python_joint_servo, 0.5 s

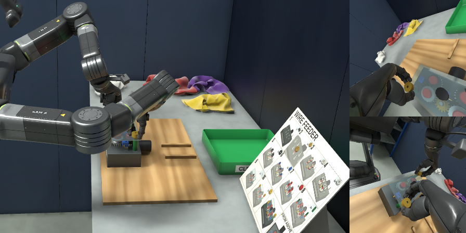R joints 101 24 -81 72 124 -87 -70, 514 -46 123, 0 1 -100, -50 87 1, 22, tips 15 28 125, 24 65 126, 6 65 126, -10 40 66, -21 39 60. L joints 131 20 -112 114 93 -100 146, 446 115 122, 1 0 -100, -49 -87 0, 24, tips 15 -26 124, 24 -65 125, 7 -65 126, -10 -40 65, -21 -39 59. Torso joints 185. Base. Camera 340 -1445 762, 19 91 -38, 98 -18 8
right.servo_j([1.761, 0.422, -1.413, 1.263, 2.159, -1.514, -1.213])
right.gripper.move(0.022)
right.move_thumb(0.015, 0.028, 0.125)
right.move_index(0.024, 0.065, 0.126)
right.move_middle(0.006, 0.065, 0.126)
right.move_ring(-0.010, 0.040, 0.066)
right.move_little(-0.021, 0.039, 0.060)
left.servo_j([2.286, 0.342, -1.961, 1.987, 1.625, -1.750, 2.556])
left.gripper.move(0.024)
left.move_thumb(0.015, -0.026, 0.124)
left.move_index(0.024, -0.065, 0.125)
left.move_middle(0.007, -0.065, 0.126)
left.move_ring(-0.010, -0.040, 0.065)
left.move_little(-0.021, -0.039, 0.059)
torso.move(0.185)
base.move(0.000, 0.000, 0.000)

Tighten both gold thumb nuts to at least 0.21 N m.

right.servo_j([1.791, 0.581, -1.466, 1.543, 1.995, -1.179, -0.657])
right.gripper.move(0.005)
right.move_thumb(0.017, 0.046, 0.119)
right.move_index(0.022, 0.056, 0.123)
right.move_middle(0.006, 0.056, 0.122)
right.move_ring(-0.010, 0.040, 0.063)
right.move_little(-0.021, 0.039, 0.057)
left.servo_j([2.301, 0.499, -1.954, 2.173, 1.376, -1.554, 2.122])
left.gripper.move(0.012)
left.move_thumb(0.016, -0.037, 0.122)
left.move_index(0.023, -0.060, 0.124)
left.move_middle(0.006, -0.059, 0.124)
left.move_ring(-0.010, -0.040, 0.064)
left.move_little(-0.021, -0.039, 0.058)
